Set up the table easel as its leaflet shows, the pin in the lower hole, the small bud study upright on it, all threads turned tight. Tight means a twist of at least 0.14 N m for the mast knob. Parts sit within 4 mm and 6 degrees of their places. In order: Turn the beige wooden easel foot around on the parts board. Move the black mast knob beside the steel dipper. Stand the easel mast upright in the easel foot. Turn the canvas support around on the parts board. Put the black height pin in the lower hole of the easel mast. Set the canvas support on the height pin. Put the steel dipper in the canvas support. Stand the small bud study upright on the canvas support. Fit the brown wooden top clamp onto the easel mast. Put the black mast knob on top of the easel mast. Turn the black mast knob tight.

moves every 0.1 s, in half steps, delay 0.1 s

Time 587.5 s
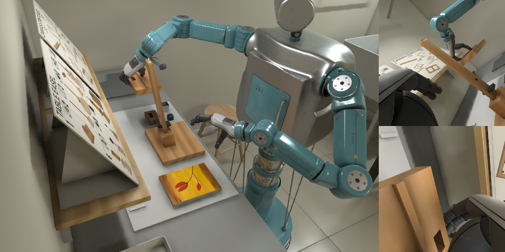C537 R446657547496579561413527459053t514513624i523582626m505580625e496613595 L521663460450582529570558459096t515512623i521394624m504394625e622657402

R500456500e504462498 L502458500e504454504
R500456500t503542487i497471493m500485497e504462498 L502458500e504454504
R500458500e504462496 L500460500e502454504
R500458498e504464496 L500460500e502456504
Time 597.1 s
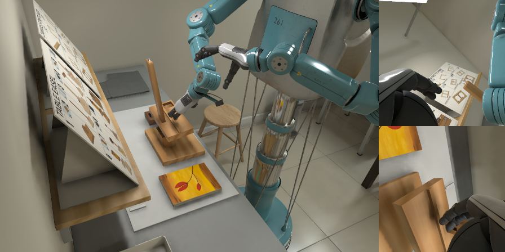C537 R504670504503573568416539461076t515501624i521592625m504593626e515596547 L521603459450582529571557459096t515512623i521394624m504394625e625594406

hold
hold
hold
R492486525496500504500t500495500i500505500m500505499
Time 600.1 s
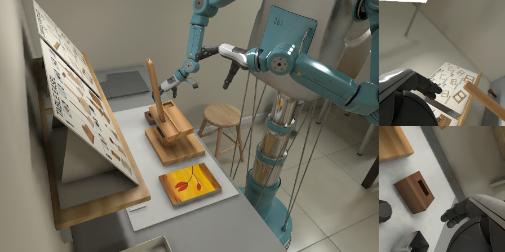C537 R477703581480594528411494456092t515493624i521600625m504600625e522593607 L521603459450582529571557459096t515512623i521394624m504394625e625594406

hold
hold
R500514500t500506500i500494500m500495500
R498528500500502502500t500512500i500488500m500489500
R498538500t500512500i500488500m500488500
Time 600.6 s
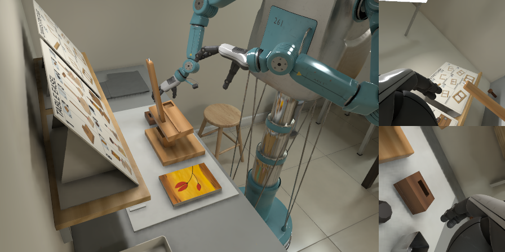C537 R477704581480594528411494456090t515494624i521599625m504600626e522594606 L521603459450582529571557459096t515512623i521394624m504394625e625594406

R500538500500502500500t500512500i500488500m500488500
R500536500t500512500i500488500m500488500
R500530500t500513500i500488500m500488500
R502518500t500511500i500488500m500488500
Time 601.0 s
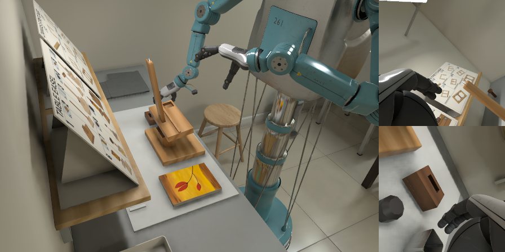C537 R477712581480594529410494457059t515509624i521583625m504584626e525601600 L521603459451582529571557459096t515512623i521394624m504394625e625594406

Rt500510500i500495500m500489500
Rt500502500i500495500m500494500
Rt500502500i500497500m500496500
Rt501512497i500490498m500495498
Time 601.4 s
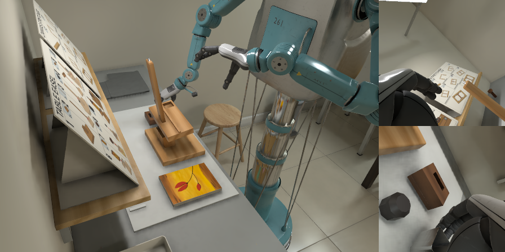C537 R477714581480594529410494457038t515520625i521573625m504572626e526603599 L521603459450582529571557459096t515512623i521394624m504394625e625594406

Rt502528492i499482495m500491497
R500496500t503533489i499480494m500489496
R498472500t502528491i499482495m501491497
R498444500t502527492m501489497e476450540
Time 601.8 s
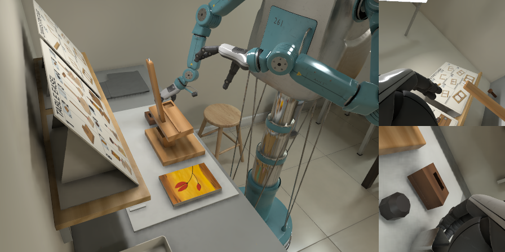C537 R477714581480594529410494457034t515522624i521570625m504571625e526603599 L521603459450582529571557459096t515512623i521394624m504394625e625594406

R500416498t502524494i500483496m501490497e471428554
R501400492500500498500t501520495i500486496m500491497e477418556
R499398472500500496500t501516496i500488497m500493498e482426545
R499406448503500494500t500513497i500491498m500494498e482442524
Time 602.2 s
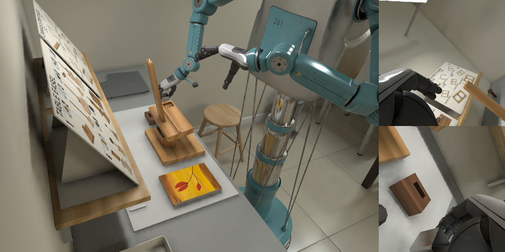C537 R477698581480594529410494457034t515521624i521570625m504571625e521589609 L521603459450582529571557459096t515512623i521394624m504394625e625594406

R501416428503500492500t500511498i500493499m500496499e479458506
R500422418503500490500t500511498
R498426415505500490500t501514497i499492498m500495498
R498428415505500490500t501515497i499491498m500495499
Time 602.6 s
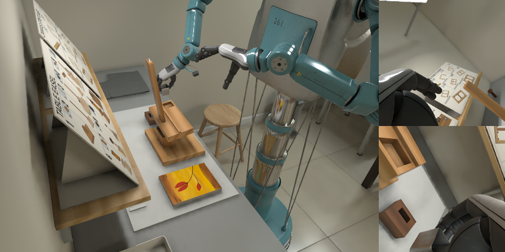C537 R477679567485594530410499457035t515520624i521570625m504571625e517580612 L521603459450582529571557459096t515512623i521394624m504394625e625594406

R500434414503500490500
R502444414503500490500t501516497m500494499
R507472424
R510500439
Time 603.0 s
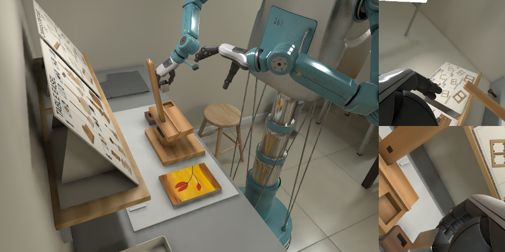C537 R478665549491594533410507457035t515520624i521570625m504570626e512578605 L521603459450582529571557459096t515512623i521394624m504394625e625594406

R510516455t501515497e488522457
R509518463500500500500t501514497m501495498e489516463
R509518467i500492498
R509518469t501513498
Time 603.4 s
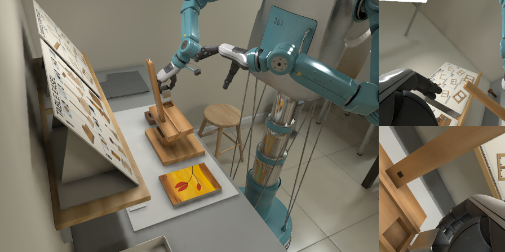C537 R480667538492594534410508457035t515521624i521570625m504570626e509582596 L521603459450582529571557459096t515512623i521394624m504394625e625594406

R509518471
R509516473t501515497i500491498
R506510482
Rt501516497
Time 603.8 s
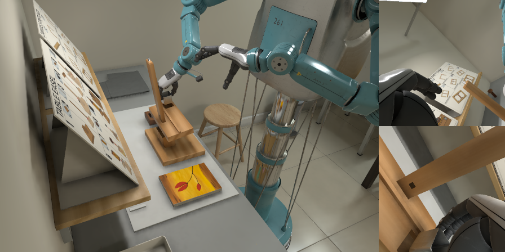C537 R482670532492594534410508457035t515520624i521570625m504570625e508586590 L521603459450582529571557459096t515512623i521394624m504394625e625594406

hold
hold
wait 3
R502500502
hold
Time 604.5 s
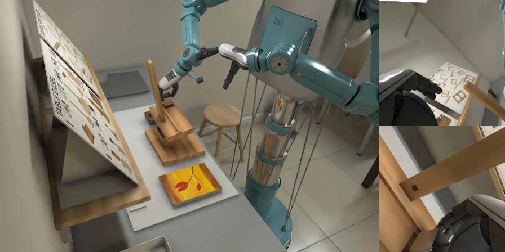C537 R482671531492594534410508457035t515520624i521570625m505571625e508587590 L521603459450582529571557459096t515512623i521394624m504394625e625594406

hold
hold
R502508498504498500500
R504514498506498503500
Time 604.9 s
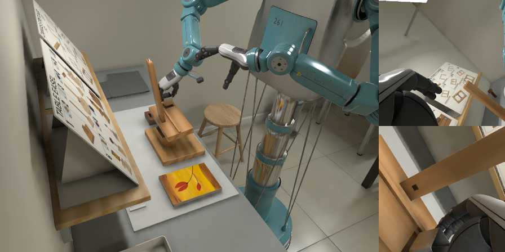C537 R482671531492594534410508457035t515520624i521570625m505571625e509587590 L521603459450582529571557459096t515512623i521394624m504394625e625594406

R504518498
R504520500
R504520502
R502516500
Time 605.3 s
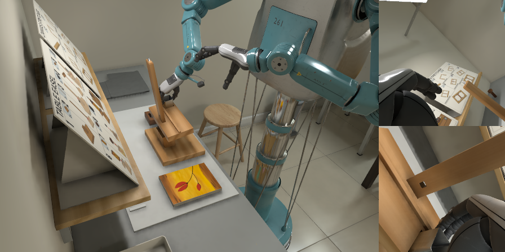C537 R483675531491593536410508457035t515520624i521570625m505571625e509589588 L521603459450582529571557459096t515512623i521394624m504394625e625594406

R502510500
hold
hold
hold
